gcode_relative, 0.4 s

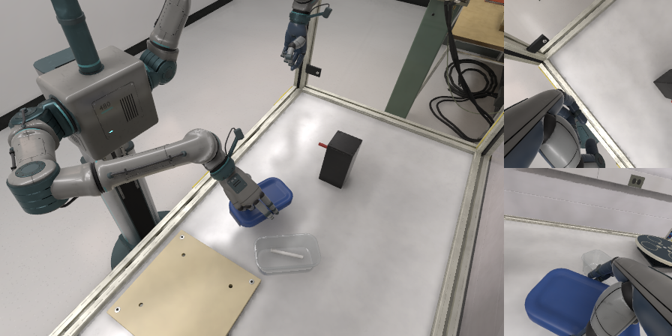R 631 51 1031, 11 43 -89, 96 -28 -1, 92, tips 15 -4 122, 23 103 119, 6 102 123, -8 28 64, -17 31 56. L 451 430 1175, 12 -81 -57, 6 -57 82, 10, tips 18 -27 104, 18 -68 105, 6 -36 86, -9 -31 79, -18 -32 70. Camera 913 -362 1715, -40 53 -75, 78 62 2

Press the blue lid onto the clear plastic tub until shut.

T1 G91 G1 X83.9 Y-37.4 Z7.3 A-1.5 B-0.2 C-19.9 S77.1
T2 G91 G1 X0.0 Y0.0 Z0.0 A0.0 B0.0 C0.0 S10.5
